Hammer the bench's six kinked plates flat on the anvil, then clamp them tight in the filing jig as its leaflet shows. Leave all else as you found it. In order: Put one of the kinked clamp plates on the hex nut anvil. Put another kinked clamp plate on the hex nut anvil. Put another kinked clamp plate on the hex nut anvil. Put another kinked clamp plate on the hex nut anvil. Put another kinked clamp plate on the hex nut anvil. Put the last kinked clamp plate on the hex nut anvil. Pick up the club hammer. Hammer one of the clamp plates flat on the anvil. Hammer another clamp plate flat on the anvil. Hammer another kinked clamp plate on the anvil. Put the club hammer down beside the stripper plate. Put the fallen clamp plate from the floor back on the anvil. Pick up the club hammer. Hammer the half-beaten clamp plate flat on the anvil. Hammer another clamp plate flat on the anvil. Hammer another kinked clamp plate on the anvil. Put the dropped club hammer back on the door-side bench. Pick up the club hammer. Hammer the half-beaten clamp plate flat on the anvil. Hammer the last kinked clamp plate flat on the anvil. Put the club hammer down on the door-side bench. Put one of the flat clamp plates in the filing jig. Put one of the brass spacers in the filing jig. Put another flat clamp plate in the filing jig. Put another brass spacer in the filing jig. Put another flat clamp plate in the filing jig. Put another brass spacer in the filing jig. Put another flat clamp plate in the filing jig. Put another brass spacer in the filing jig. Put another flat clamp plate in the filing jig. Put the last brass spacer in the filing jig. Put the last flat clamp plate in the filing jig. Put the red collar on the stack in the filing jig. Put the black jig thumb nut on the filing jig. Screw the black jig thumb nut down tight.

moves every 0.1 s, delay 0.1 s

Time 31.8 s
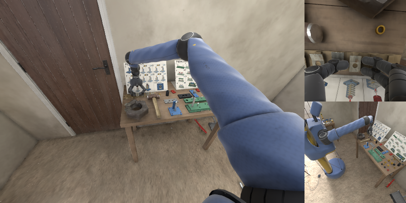C538 R464639455498600500401499483031t500472658i515526660m485526660e543522383 E486538

hold
hold
Rt500505500i500495500m500495500
hold
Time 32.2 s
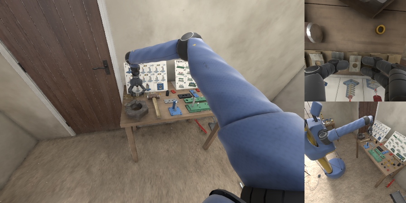C538 R464639455498600500401499483031t500472658i515526660m485526660e543522383 E486538

Rt500505500m500495500
Rt500503500i500495500m500495500
Rt500499499i500499499m500499499
Rt500501498i500498499m500498498
Rt500502498
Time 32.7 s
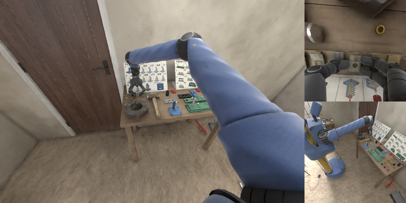C538 R464639455498600500401499483023t500475659i515521660m485521660e543522383 E486538

Rt500504498i500498499m500497499
Rt500504499
hold
hold
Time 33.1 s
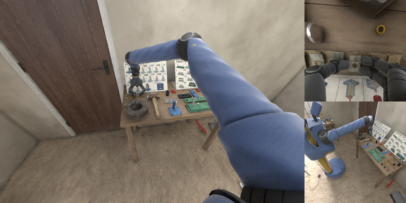C538 R464639455498600500401499483023t500475659i515521660m485521660e543522383 E486538

hold
R499485499500498500500
R499471498500494500500
R499458495500482500500
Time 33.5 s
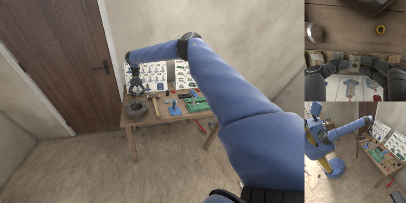C538 R464636455498600500402498481023t500476659i515521660m485521660e544518382 E486538

R500456489500468500500
R500465477500458500500e503464489
R500481465500453500500e508467489
R500492456500451500500e511472490
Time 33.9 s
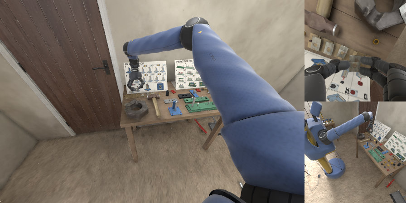C538 R464621449498600499422498438023t500476659i515521660m485521660e547503377 E486538

R500497455500451500500e511477491
R501499455500452500500e514488496
R500500456500452499500e512492497
R500501457499452499500e507488494
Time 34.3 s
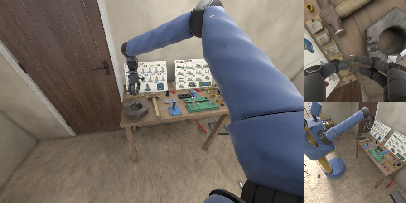C538 R465620431499600499481499402023t500476659i515521660m485521660e553495374 E486538

R499500456499452500500e503481491
R500499455499453500500e507488494
R500499454500453500500e510494497
R501500451500452500500e507492495
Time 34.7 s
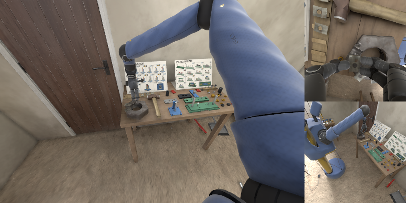C538 R465621413501600499549499413023t500476659i515521660m485521660e557488371 E486538

R500500449499453499500e502485492
R499500450499460499500e499484491
R499502455499468500500e499488493
R500508467499479500500
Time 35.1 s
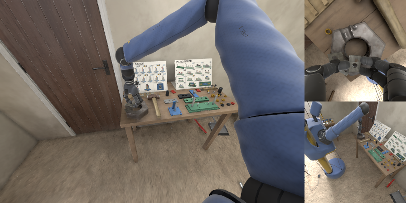C538 R465621392502600500591499458023t500476659i515521660m485521660e557481367 E486538

R500514480499489500500
R500517491
R499514497
R499507499
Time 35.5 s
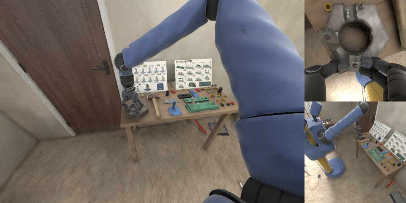C538 R465628385502600500596498472023t500476659i515521660m485521660e556484369 E486538

hold
hold
Rt500503499i500498500m500498500
Rt500501500i500499500m500499500
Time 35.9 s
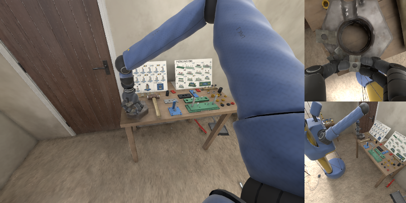C538 R465629385502600499596498472023t500476659i515522660m485521660e556484369 E486538

Rt500499500i500501500m500501500
Rt500497500i500502500m500502500
Rt500496500i500504500m500504500
Rm500504500
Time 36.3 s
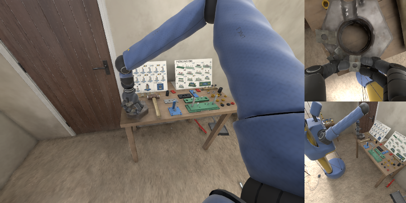C538 R465629385501600499596498472026t500474659i515523660m485523661e556484369 E486538

Rt500499500
hold
Ri500501500
hold
R500497499
R500486501
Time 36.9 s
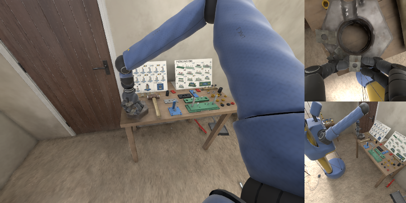C538 R465628385502600499596498472031t500472659i515526660m485526661e556484369 E486538

R500475505500502500500
R502477517500512500500
R504487530500525500500e506505503
R506497539500536500500
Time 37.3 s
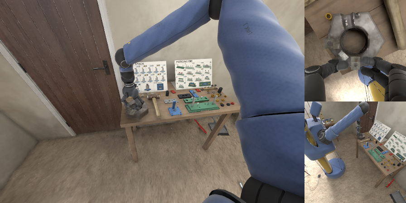C538 R466621395501600499587499450031t500472659i515526660m485526661e559482368 E486538

R506499543500542499500
R506499542500546499500
R506498538501546500500e504521511
R505497535501545500500e504519509
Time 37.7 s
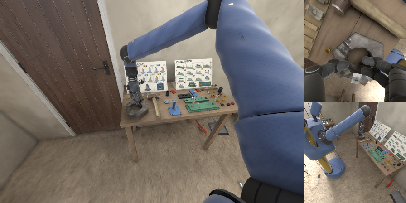C538 R469621409501600498545498411031t500472659i515526660m485526661e562491372 E486538

R505497534501546500500e502521510
R505499534501546500500e501522510
R505499534501546499500e499522510
R505499534500545500500e496522510
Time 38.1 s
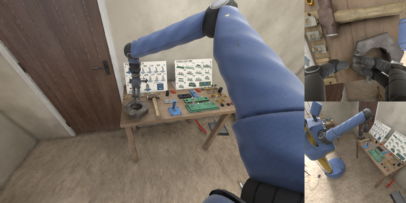C538 R471621425499600498480498402031t500472659i515526660m485526661e563498375 E486538

R505499534500546500500e496521509
R505498535501546500500
R505498537501545499500
R506498539501543499500
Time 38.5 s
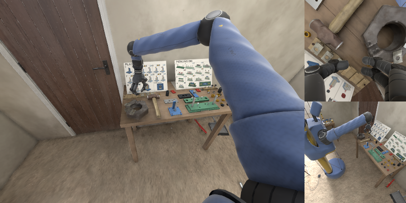C538 R473620440499600499424498435031t500472659i515526660m485526661e561507379 E486538

R506499540501541500500e484518507
R505502533501533500500e482508503
R503505524501523500500e482505502
R501513516501513500500
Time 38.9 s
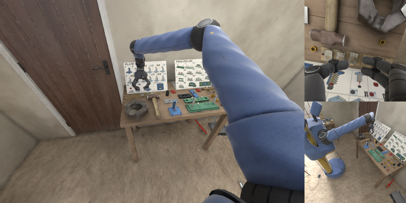C538 R476622455498600499402498481031t500472659i515526660m485526661e555510380 E486538

R501521511501505500500
R500523505
R500518501
R500509498
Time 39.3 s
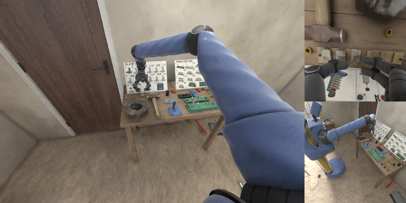C538 R476631457498600499401498483031t500472659i515526660m485526661e553516382 E486538

R499502498
hold
hold
hold
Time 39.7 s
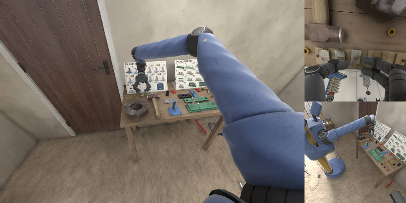C538 R476632457498600500402498483031t500472659i515526660m485526661e553517382 E486538

R499508496500503500500
R499516493500505500500
R499518493500505500500
R499512496500503500500
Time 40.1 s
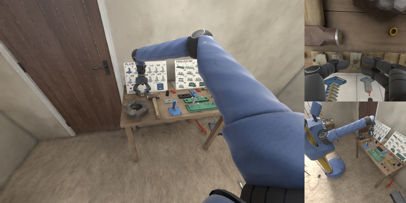C538 R476637456498600500401498488031t500472659i515526660m485526661e555520383 E486538

R499507497500502500500
hold
hold
hold
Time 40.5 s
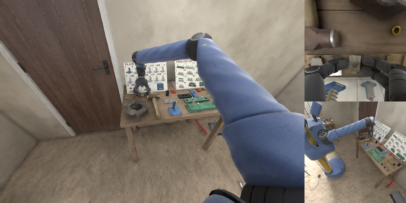C538 R476639455498600500401498490031t500472659i515526660m485526661e555522383 E486538

hold
hold
hold
Rt500506500i500495500m500494500
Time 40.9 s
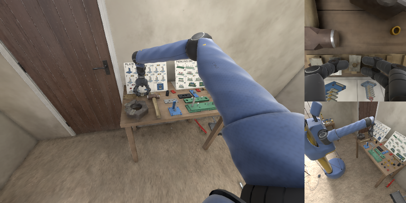C538 R476639455498600500401498490031t500472659i515526660m485526661e555522383 E486538

hold
Ri500495500
Rt500499500i500498500
Rt500500498i500499499m500498498
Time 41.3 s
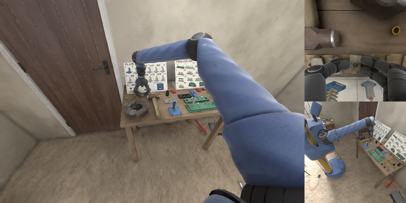C538 R476639455498600500401498490023t500476660i515522661m485522661e555522383 E486538

Rt500502498i500498499m500497498
hold
Rt500503499i500497499m500497499
hold
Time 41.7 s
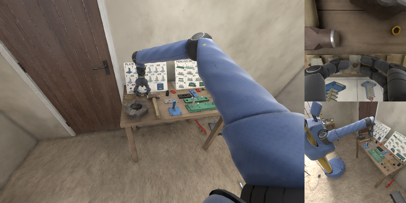C538 R476639455498600500401498490023t500476659i515521660m485521660e555522383 E486538

hold
hold
hold
R500486498500498500500
R500474498500495500500e496484496
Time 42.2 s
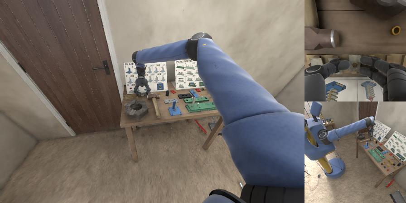C538 R476639455498600500401498489023t500475659i515521660m485521660e555521383 E486538

R499463498501483500500e492475494
R499462496500470499500e491472491
R499467490500460500500e493472491
R500476482500455500500
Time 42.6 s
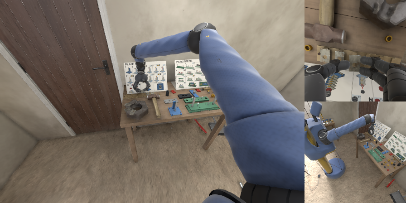C538 R476625454498600500409498459023t500475659i515521660m485521660e554508379 E486538

R500486473500454499500
R500492468500454499500
R500497466500454500500e512490496
R501499467500454500500e512493497
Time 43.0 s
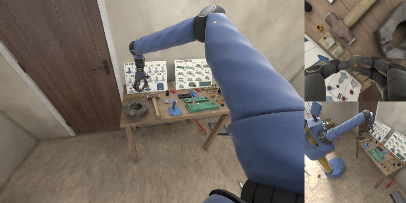C538 R476620442500600499461499408023t500475659i515521660m485521660e558499376 E486538

R502500468499453500500e513498499
R500499468499454500500e511497498
R500499468499454500500
R500499468500454500500e507494497
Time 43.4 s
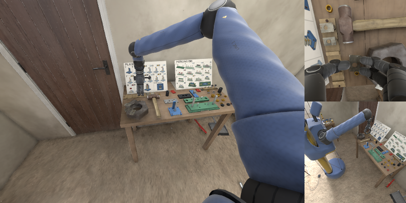C538 R477621430500600498519498402023t500475659i515521660m485521660e563495374 E486538

R500498469500454500500e509498498
R501500469500454500500
R501500468500454499500
R500499467500454499500
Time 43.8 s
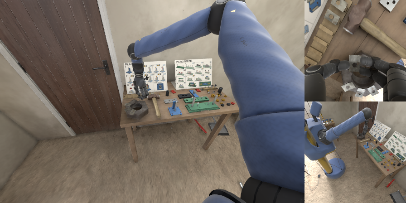C538 R477621418501600500576499435023t500475659i515521660m485521660e567490371 E486538

R500499465499454500500e509497498
R501499464499454500500e511500499
R502500463499455500500e508493496
R501499460500457500500
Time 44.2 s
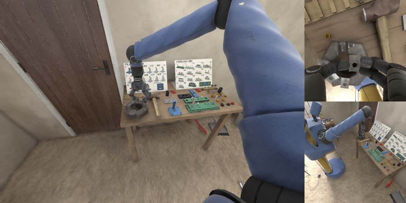C538 R478621404502600501600498497023t500475659i515521660m485521660e570487369 E486538

R500500462500462500500
R500502468499471500500
R500509477499482500500
R500514486499491500500
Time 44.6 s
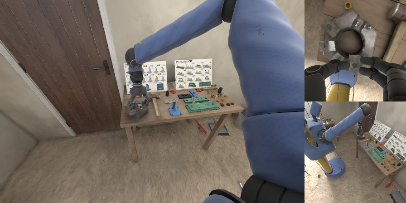C538 R478622390502600501589498545023t500475659i515521660m485521660e570483367 E486538

R500516493499496500500
R499513496
R499507498
hold
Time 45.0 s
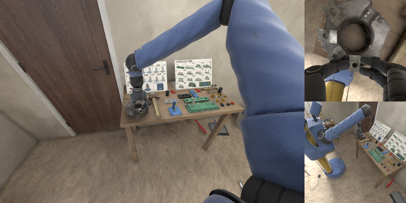C538 R478629387502600501586498550023t500475659i515521660m485521660e569487369 E486538

R499499499
hold
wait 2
Rt500502499i500499500m500499500
Rt500501500i500499500m500499500
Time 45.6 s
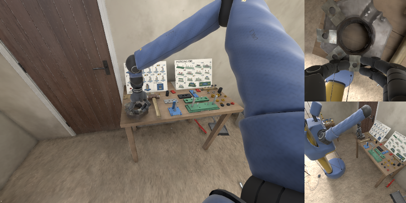C538 R478629387501600501587498550023t500475659i515521660m485521660e569487369 E486538

Rt500498500i500502500m500502500
Rt500497500i500503500m500503500
Rt500496500i500504500m500504500
Rm500504500
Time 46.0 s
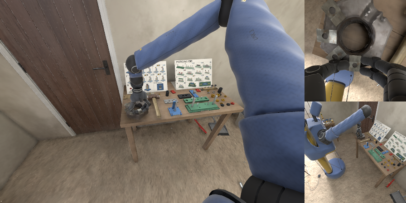C538 R478629387501600501587498550028t500473659i515524660m485524660e569487369 E486538

Rt500499500i500502500
hold
Rt500501500i500501500
hold
R500491500e500495497
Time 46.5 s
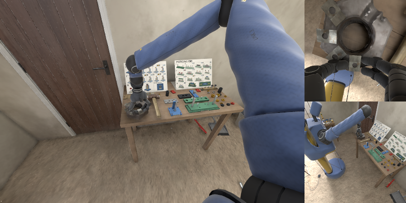C538 R478629387501600500587499550031t500472659i515526660m485526660e569487369 E486538

R500478502501501500500e502487492
R501474509501508500500
R503482520500520500500
R504493530499533500500
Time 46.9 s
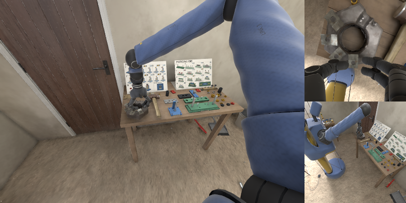C538 R479621392501600501592498538031t500473659i515526660m485526660e572483367 E486538

R504498536500542500500
R504499535500546499500e502517509
R504498533500547499500e501516508
R504497530501547500500e502518509
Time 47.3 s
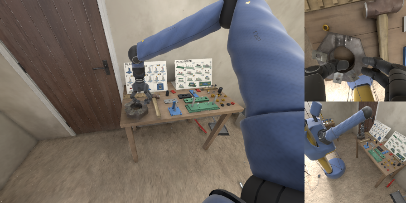C538 R481621408502600499594498467031t500473659i515526660m485526660e573490370 E486538

R504498529501547500500e503519509
R504499527501547500500
R503499527501547499500
R503498527500547499500
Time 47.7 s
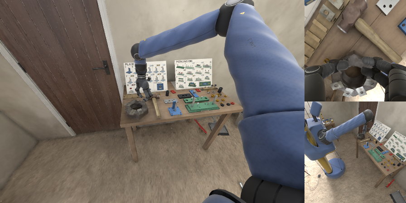C538 R483621420501600498552498415031t500473659i515526660m485526660e574497374 E486538

R503498526500547500500e499518508
R504499526501548500500
R504498526501547500500
R503499526501547500500
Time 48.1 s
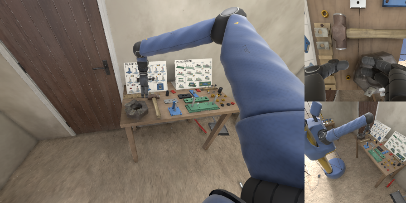C538 R484621430500600498495498400031t500473659i515526660m485526660e575505377 E486538

R503498528500547500500e490506504
R503498528500547499500e486501502
R503496530501547499500e488510505
R504499531501546500500e487510505
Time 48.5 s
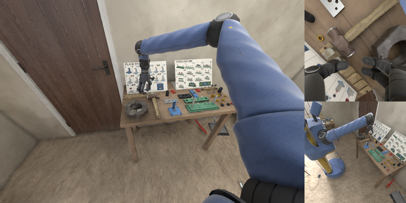C538 R486620442499600499432498426031t500473659i515526660m485526660e571508378 E486538

R506499534501545500500e484507504
R504500531501539500500e484511505
R503503524501531500500e487516507
R502510517501520500500
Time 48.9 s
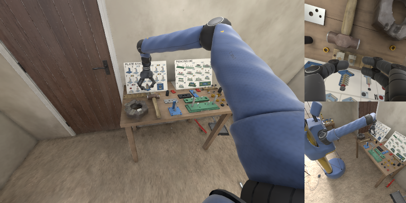C538 R488621455498600499403498475031t500473659i515526660m485526660e565511380 E486538

R501517512501510500500
R501522507
R500520503
R500514499
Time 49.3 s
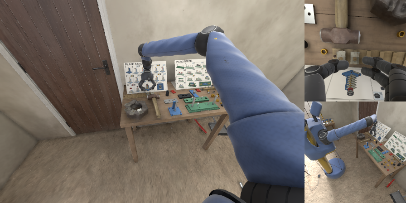C538 R489630459498600500401498483031t500473659i515526660m485526660e564517382 E486538

hold
hold
R499498499
hold
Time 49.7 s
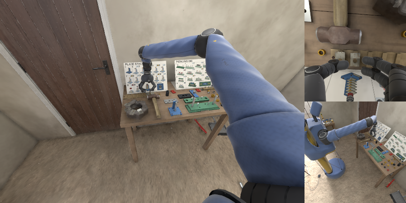C538 R489632459498600500401498483031t500473659i515526660m485526660e564518382 E486538

hold
hold
hold
R499507499
R499516499500499500500
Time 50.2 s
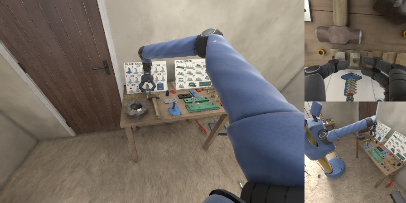C538 R489633459498600500401498483031t500473659i515526660m485526660e564519382 E486538

R499518499
R499513499
R500506498500500500500
hold
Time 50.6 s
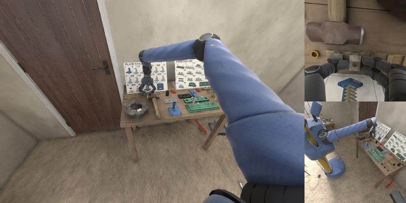C538 R489639459498600500402498482031t500473659i515526660m485526660e564523383 E486538

hold
R499498499
hold
hold
